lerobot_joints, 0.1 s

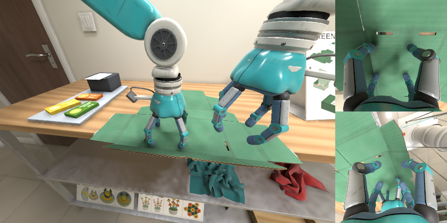R joints 74 39 -68 116 82 -87 -28, 359 -76 99, -1 10 -99, -48 87 9, 60, tips 0 -36 123, 37 0 123, 0 37 123, -37 0 123. L joints 98 29 -109 101 94 -54 -43, 394 66 17, 1 0 -100, 65 76 0, 90, tips 0 52 124, 52 0 123, 0 -51 123, -51 0 123. Torso joints 478. Base. Head 12 32. Camera 165 19 234, 83 18 -53, 21 -98 0
{"right_j1.pos": 73.7, "right_j2.pos": 38.8, "right_j3.pos": -68.4, "right_j4.pos": 116.4, "right_j5.pos": 81.9, "right_j6.pos": -87.1, "right_j7.pos": -28.0, "right_grip.pos": 48, "right_thumb_x.pos": 0.0, "right_thumb_y.pos": -36.5, "right_thumb_z.pos": 122.9, "right_index_x.pos": 36.8, "right_index_y.pos": 0.0, "right_index_z.pos": 123.0, "right_middle_x.pos": 0.0, "right_middle_y.pos": 37.1, "right_middle_z.pos": 123.0, "right_ring_x.pos": -37.1, "right_ring_y.pos": 0.0, "right_ring_z.pos": 122.9, "left_j1.pos": 98.1, "left_j2.pos": 29.0, "left_j3.pos": -108.9, "left_j4.pos": 101.4, "left_j5.pos": 94.0, "left_j6.pos": -54.2, "left_j7.pos": -42.8, "left_grip.pos": 71, "left_thumb_x.pos": 0.0, "left_thumb_y.pos": 51.9, "left_thumb_z.pos": 123.5, "left_index_x.pos": 51.6, "left_index_y.pos": 0.0, "left_index_z.pos": 123.3, "left_middle_x.pos": 0.0, "left_middle_y.pos": -51.1, "left_middle_z.pos": 123.4, "left_ring_x.pos": -51.5, "left_ring_y.pos": 0.0, "left_ring_z.pos": 123.3, "t1.pos": 478.2, "forward.pos": 0.0, "left.pos": 0.0, "turn_left.pos": 0.0, "pan.pos": 11.9, "tilt.pos": 31.7}

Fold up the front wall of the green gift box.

{"right_j1.pos": 71.8, "right_j2.pos": 40.7, "right_j3.pos": -67.8, "right_j4.pos": 124.5, "right_j5.pos": 81.0, "right_j6.pos": -90.2, "right_j7.pos": 2.2, "right_grip.pos": 48, "right_thumb_x.pos": 0.0, "right_thumb_y.pos": -36.5, "right_thumb_z.pos": 122.9, "right_index_x.pos": 37.4, "right_index_y.pos": 0.0, "right_index_z.pos": 123.3, "right_middle_x.pos": 0.0, "right_middle_y.pos": 37.2, "right_middle_z.pos": 122.9, "right_ring_x.pos": -36.5, "right_ring_y.pos": 0.0, "right_ring_z.pos": 123.6, "left_j1.pos": 97.2, "left_j2.pos": 28.4, "left_j3.pos": -109.2, "left_j4.pos": 100.4, "left_j5.pos": 93.7, "left_j6.pos": -54.0, "left_j7.pos": -43.2, "left_grip.pos": 71, "left_thumb_x.pos": 0.0, "left_thumb_y.pos": 52.1, "left_thumb_z.pos": 123.5, "left_index_x.pos": 52.5, "left_index_y.pos": 0.0, "left_index_z.pos": 123.3, "left_middle_x.pos": 0.0, "left_middle_y.pos": -51.2, "left_middle_z.pos": 123.3, "left_ring_x.pos": -52.1, "left_ring_y.pos": 0.0, "left_ring_z.pos": 123.0, "t1.pos": 478.1, "forward.pos": 0.0, "left.pos": 0.0, "turn_left.pos": 0.0, "pan.pos": 11.9, "tilt.pos": 31.7}
